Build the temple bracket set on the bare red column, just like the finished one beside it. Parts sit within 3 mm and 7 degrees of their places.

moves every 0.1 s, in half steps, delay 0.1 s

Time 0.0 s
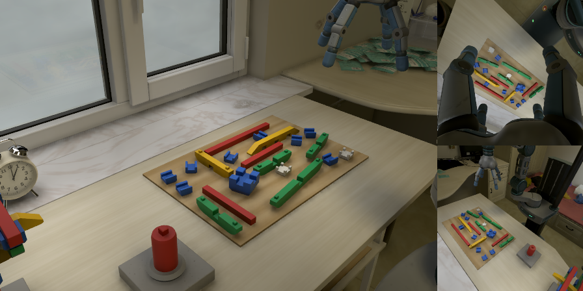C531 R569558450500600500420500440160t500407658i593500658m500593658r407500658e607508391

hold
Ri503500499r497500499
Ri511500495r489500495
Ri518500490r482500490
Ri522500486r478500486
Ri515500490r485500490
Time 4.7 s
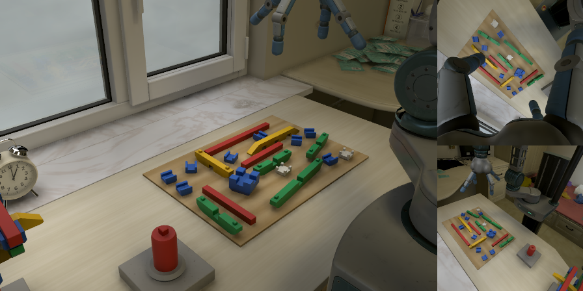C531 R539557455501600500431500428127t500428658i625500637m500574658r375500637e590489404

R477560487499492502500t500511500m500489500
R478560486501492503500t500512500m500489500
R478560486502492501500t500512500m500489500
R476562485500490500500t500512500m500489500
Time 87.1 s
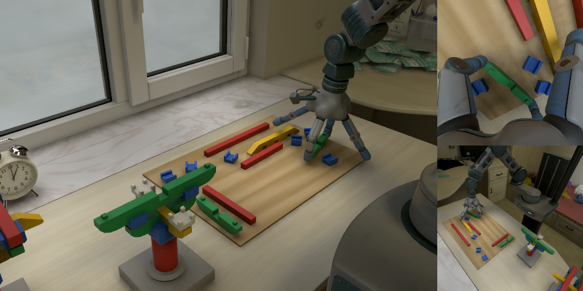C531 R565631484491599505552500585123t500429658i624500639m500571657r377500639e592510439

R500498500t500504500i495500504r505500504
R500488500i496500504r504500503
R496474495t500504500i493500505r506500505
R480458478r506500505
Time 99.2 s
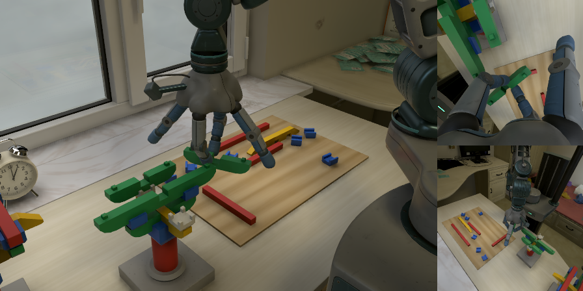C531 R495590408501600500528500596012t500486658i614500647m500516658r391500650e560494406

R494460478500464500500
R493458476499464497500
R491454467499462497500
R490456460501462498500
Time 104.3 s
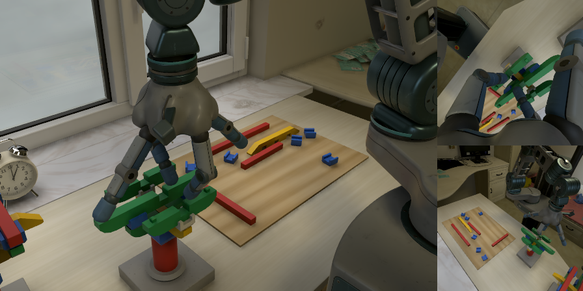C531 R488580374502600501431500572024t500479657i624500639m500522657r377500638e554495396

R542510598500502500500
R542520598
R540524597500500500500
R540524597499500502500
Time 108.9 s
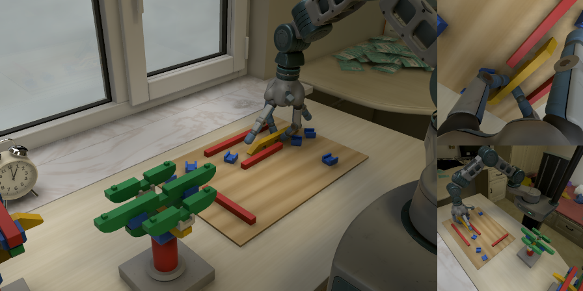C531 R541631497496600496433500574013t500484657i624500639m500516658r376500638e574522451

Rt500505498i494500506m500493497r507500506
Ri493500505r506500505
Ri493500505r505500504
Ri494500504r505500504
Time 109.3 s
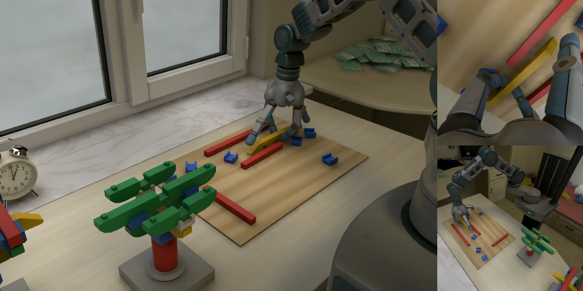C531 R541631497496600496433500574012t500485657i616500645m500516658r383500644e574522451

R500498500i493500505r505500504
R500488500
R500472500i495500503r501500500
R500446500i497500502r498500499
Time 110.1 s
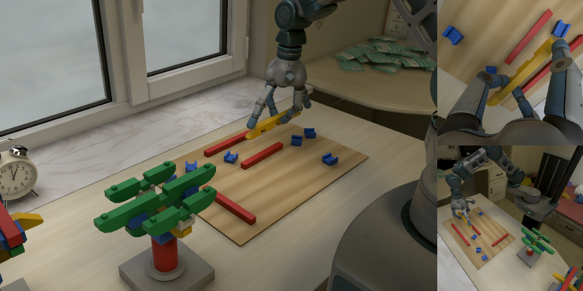C531 R538614491495600497438500579012t500485657i607500651m500516658r389500648e576510443

R459458413498526499500
R459462409497528501500t500504498r503500502e503466445
R457464408497528501500
R459464409499530502500
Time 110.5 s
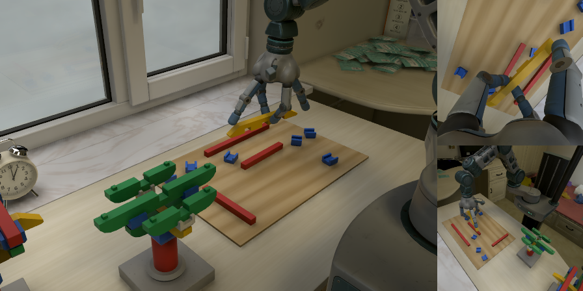C531 R529605472495600497456500590012t500485657i607500651m500516657r391500650e576502430

R456464410499532502500
R458462411497534501500
R459462409497534501500
R460464412497534501500
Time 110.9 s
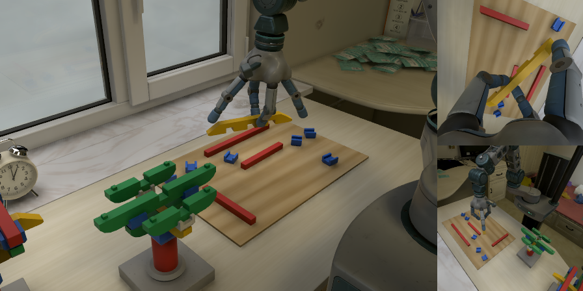C531 R519597453493600499479500598012t500485657i607500651m500516657r391500650e576496419

R459466413499536502500
R460466414499536502500
R462466415499536502500
R461466417499536502500
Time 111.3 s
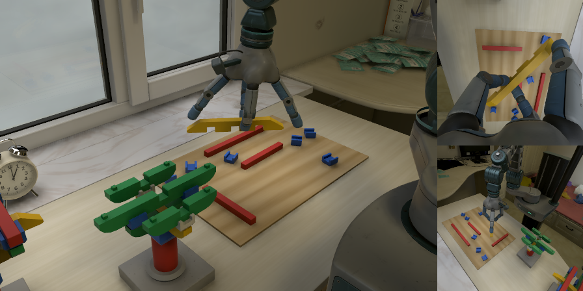C531 R511590434492600501506499600012t500485657i607500651m500516657r392500650e577492411

R459466416499536502500
R459464413499536502500
R458464411499536502500
R458464411499536502500
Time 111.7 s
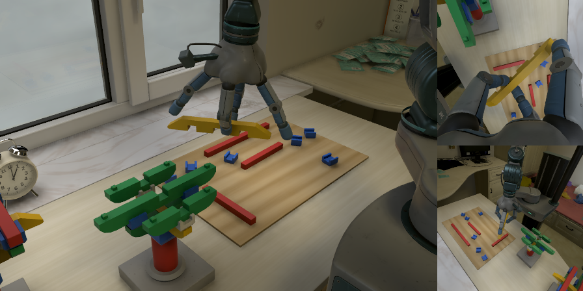C531 R502582416491600503532500595012t500485657i607500651m500516657r392500650e575491406

R458464411499534502500
R459464409499532502500
R457464408500530500500
R455472407500528500500e449510472
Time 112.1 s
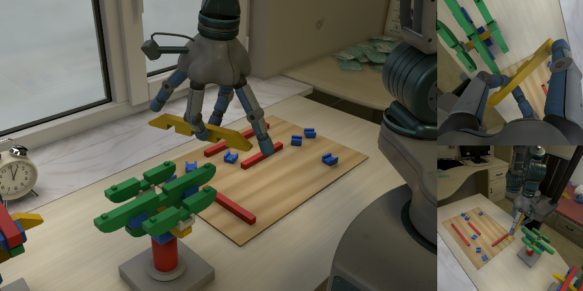C531 R493574396491599506554500584012t500485657i607500651m500516657r392500650e567490402

R455484407500526500500
R459502409500526500500
R459518416501522503500
R468534437501518503500
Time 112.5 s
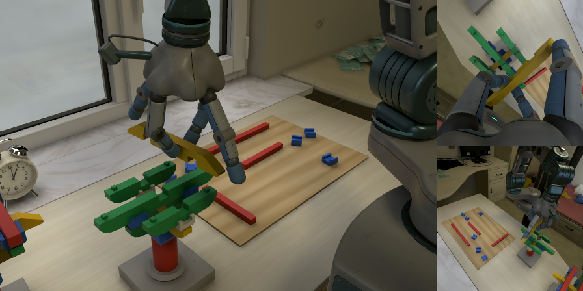C531 R484573379492599507568500573012t500485657i607500651m500516657r392500650e558493397

R484540464499512502500
R493536484500506500500
R497526496
hold
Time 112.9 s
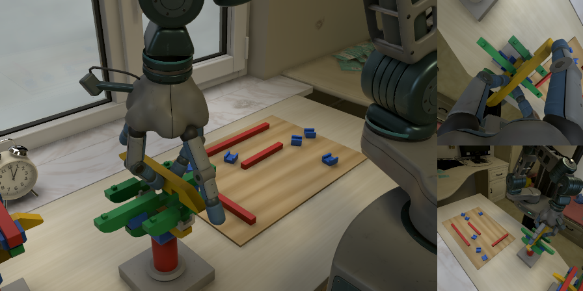C531 R481581372493599509574499568012t500485657i607500651m500516657r392500650e550495392

hold
R502500501
hold
hold
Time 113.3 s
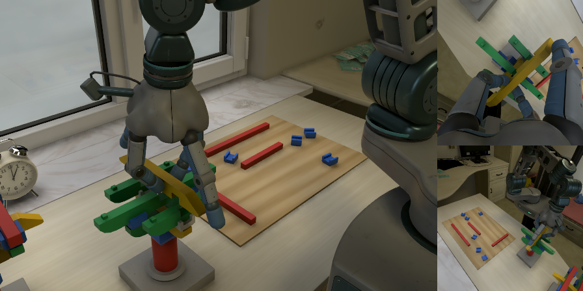C531 R481582372492599509573500568012t500485657i607500651m500516657r392500650e550495391

hold
R502504501
R502512501
R502518501
R500522500499498502500
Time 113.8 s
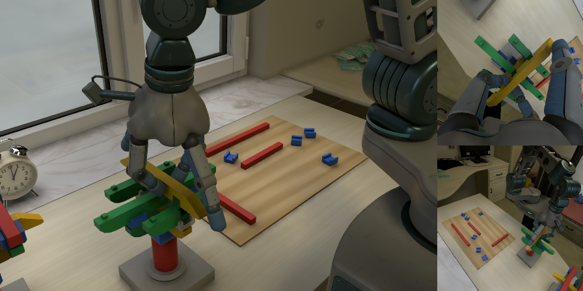C531 R481584372492599509573500568012t500485657i607500651m500516657r392500650e549496391

R500518500
R502510501
R502504501
R500502500
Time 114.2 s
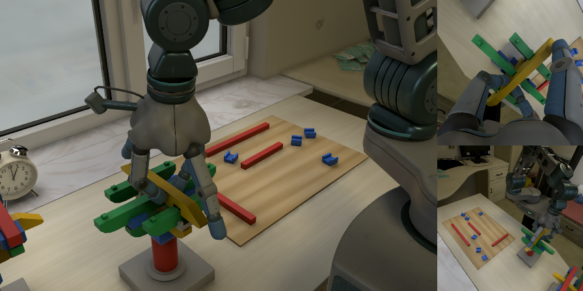C531 R481587372492599508573500569012t500485657i607500651m500516657r392500650e549496391

hold
hold
hold
hold
R499500502
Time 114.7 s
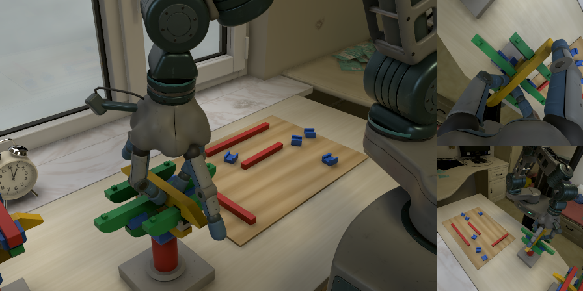C531 R481587372492599508573500569012t500485657i607500651m500516657r392500650e549496391

R499502502
R500504500
R500504500
R500504500
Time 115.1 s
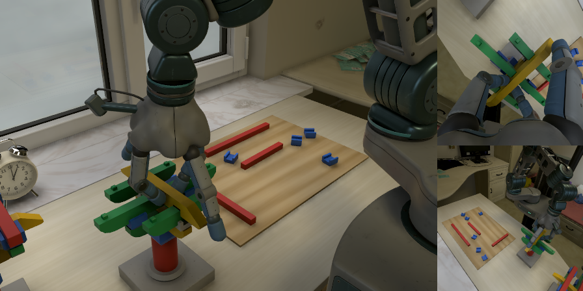C531 R481588372492599508573500569012t500485657i607500651m500516657r392500650e549496391

R500504500
R500504500
R500504500
R500504500
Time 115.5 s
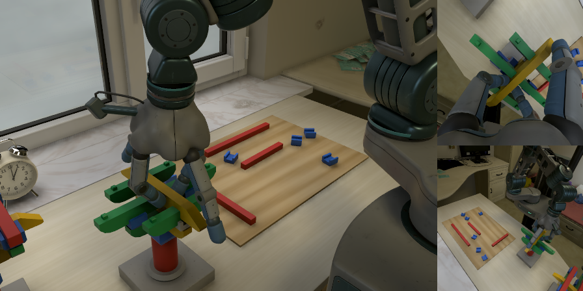C531 R481589372492599508573500569012t500485657i607500651m500516657r392500650e548496391

R500504500
R500504500
hold
R500502500
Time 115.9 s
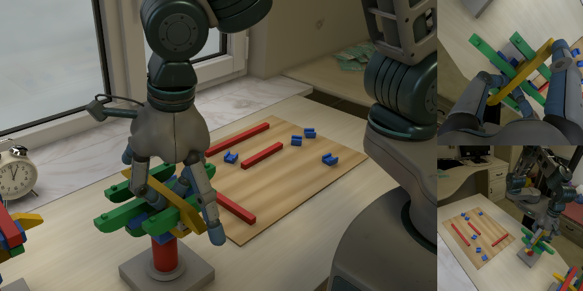C531 R481590372492599508573500569012t500485657i607500651m500516657r392500650e548497391

R500504500
R500506500
hold
R502504501
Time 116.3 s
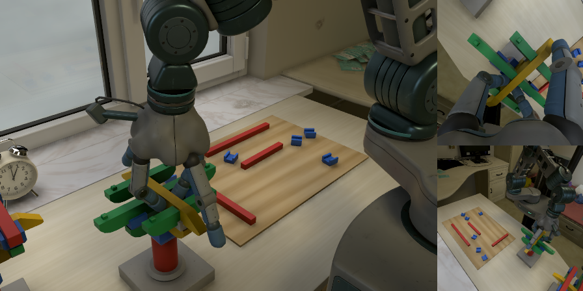C531 R481590372492599508573500569012t500485657i607500651m500516657r392500650e548497391

hold
hold
R500500500
hold
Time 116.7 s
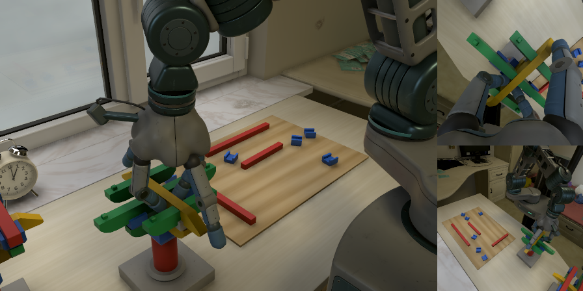C531 R481591372492599508573500569012t500485657i607500651m500516657r392500650e548497391

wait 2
Rt500502499m500497498
Rt500501500m500500499
Rt500498500m500502500
Rt500496500m500504500
Rm500503500
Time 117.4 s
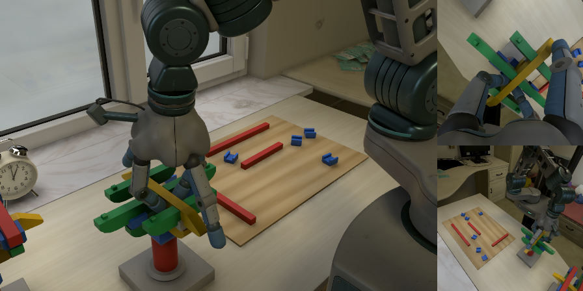C531 R481591372492599508573500569016t500483657i607500651m500518657r392500650e548497391

Ri502500499r498500499
Rt500499500i509500494r492500494
Ri512500491r489500491
R500494500i512500491r489500492
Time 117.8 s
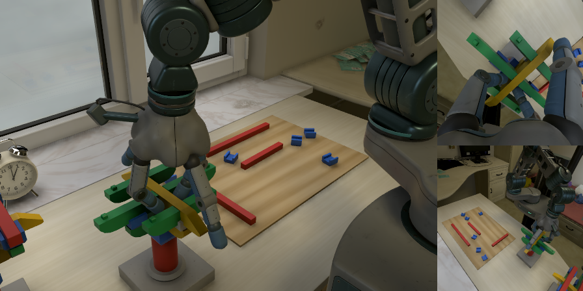C531 R481591372492599508573500569021t500480657i614500646m500520657r385500646e548497391

R500480500i509500493r492500493
R507464508500498500500t500493500i506500495m500507500r495500496
R520448522500492500500r497500497
R539448545499484497500t500494500
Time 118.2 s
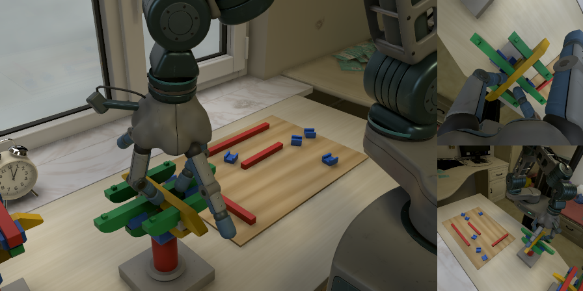C531 R483584374491599508571501570030t500475657i623500639m500525657r377500639e552495393

R560466565499478497500
R569490577499476497500
R572508581499474497500
R570520580499472497500
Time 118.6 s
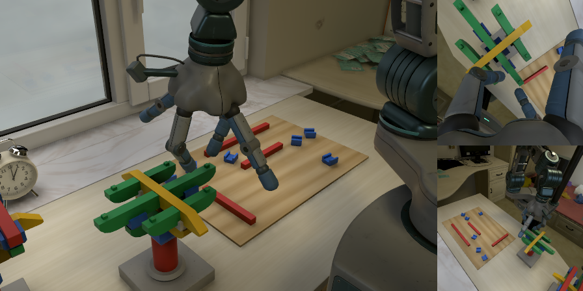C531 R497580389491599506557500582035t500473657i624500639m500527657r376500638e568491401

R569530577499470497500
R569536577499468497500
R568540576499466497500
R567540573499466497500
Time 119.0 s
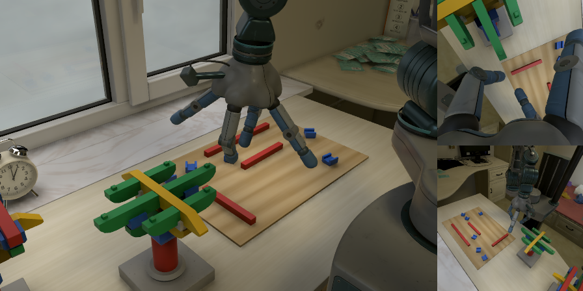C531 R512588406492600503536500593035t500473657i624500639m500527657r376500638e581490405

R565542572499464497500
R565542572500464496500
R563540571500464496500
R563540571500464496500
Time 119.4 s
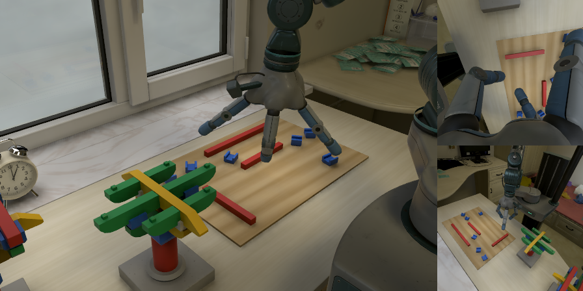C531 R526597421494600500510500600035t500473657i624500639m500527657r376500638e587490406

R565540572501462498500
R567540573502462496500
R566540575502464496500e507516524
R566542575502466496500e504518530
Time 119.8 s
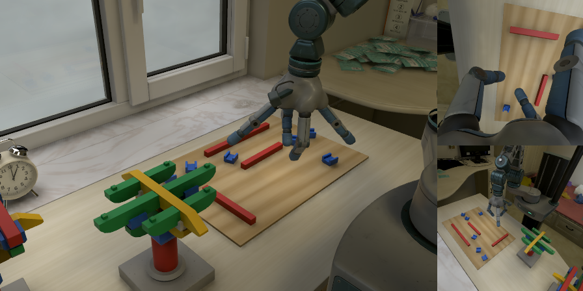C531 R540606437496600499482501598035t500473657i624500639m500527657r376500638e589492411

R567542573501468498500
R564542574502468496500
R566542575504470497500
R570540573504474497500
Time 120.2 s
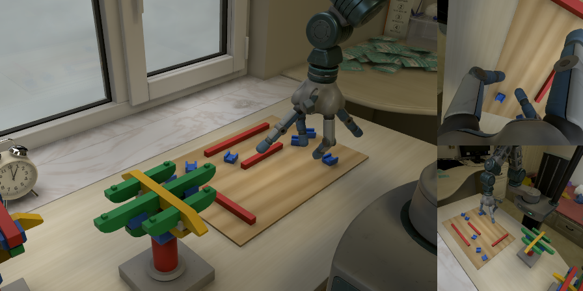C531 R555615453498600499460501591035t500473657i624500639m500527657r376500638e589495419

R565540572503476499500
R555538562501478498500
R545536550501482498500
R530530533503488499500
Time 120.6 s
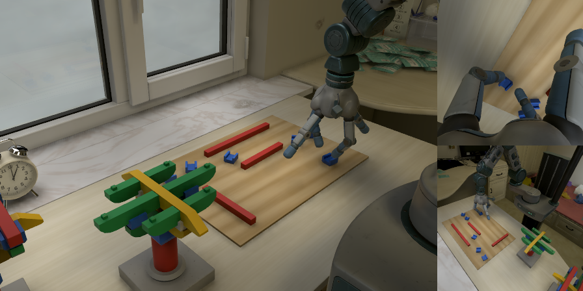C531 R567623466499600499445501584035t500473657i624500639m500527657r376500638e591501429

R514524517503492499500
R504516505
hold
R500502500
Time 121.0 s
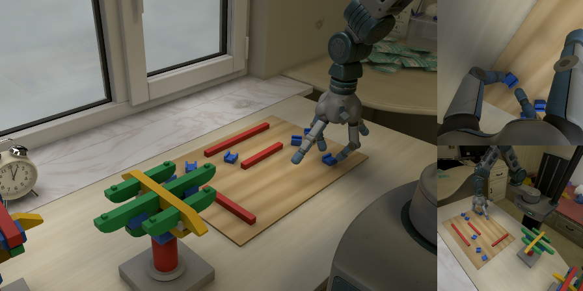C531 R569627468500600500442500582035t500473657i624500639m500527657r376500638e591503432

hold
hold
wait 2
R500504500
R499510502
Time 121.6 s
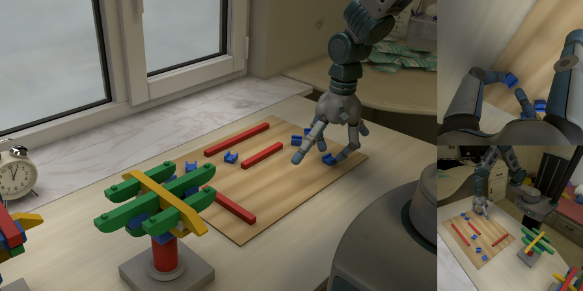C531 R569627468500600500442500582035t500473657i624500639m500527657r376500638e591503433

R499518502
R499522502t500505500m500495500
R500518500
R500510500t500505500m500495500
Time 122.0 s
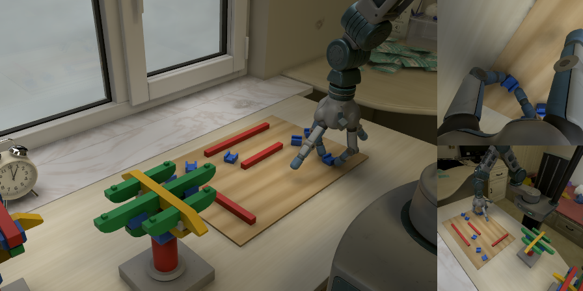C531 R569631469500600500442500582029t500477658i624500639m500524657r376500638e589505435

Rt500505500m500495500e503506499
Rt500502499m500497499
Ri498500502r502500502
R500502500i497500502m500497498r503500503
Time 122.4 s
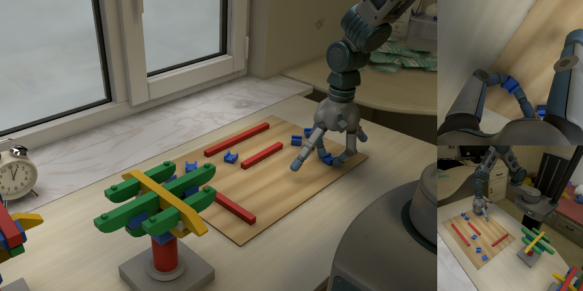C531 R569632468500600500442500582025t500478657i623500639m500523658r376500639e589506435

R500498500i497500503
R500486500i497500503r503500502
R497474496i495500504
R481458480500498500500i498500502r502500502
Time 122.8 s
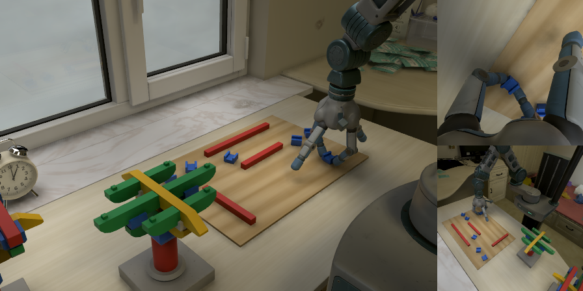C531 R569629468500600500442500582025t500478657i619500643m500522657r380500642e590504433

R462446461r504500503
R447442443i499500500
R438442434498498499500i501500499
R435442432498496499500i499500500
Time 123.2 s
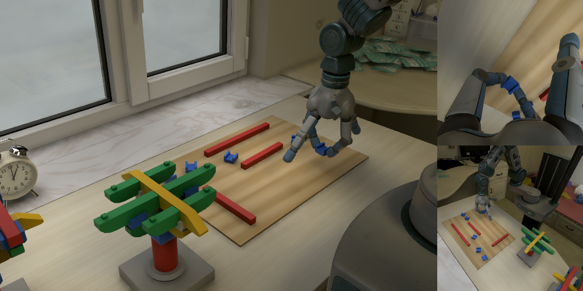C531 R559617458500600500441500581025t500478657i617500644m500522657r384500645e589497422

R435444432i498500501
R435444432500496500500
R435444432
R435442432498496499500
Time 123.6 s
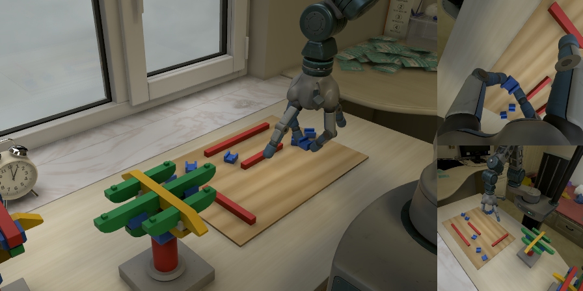C531 R546606445500600501439499580025t500478657i616500645m500522657r384500645e589493414

R435442432498494499500
R435444432497494501500
R435444432497494501500
R435444435498494499500
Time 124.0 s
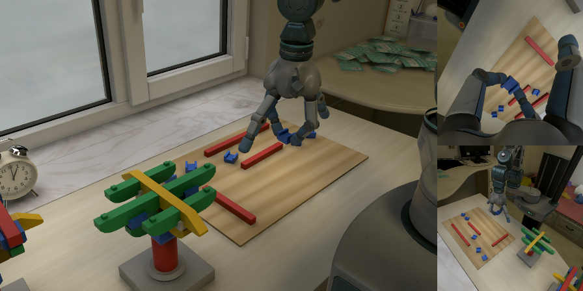C531 R532594430500600500437500577025t500478657i615500645m500522657r384500645e589490408

R434442434500494500500
R435442432
R435444432500496500500
R431454430498496499500
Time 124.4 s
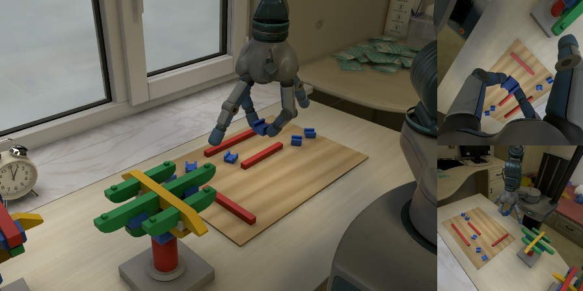C531 R516580414500600501434500575025t500478657i615500645m500522657r384500645e584489406

R429466426498496499500
R429484426
R432502428499496502500
R443520441e441514488
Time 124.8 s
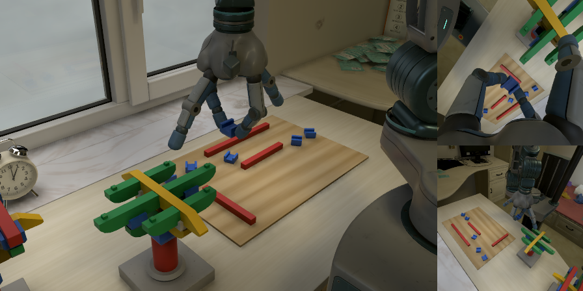C531 R501576398501600500432500573025t500478657i615500645m500522657r384500645e570490404

R458530456e452516487
R477528476
R490520490
R496512498
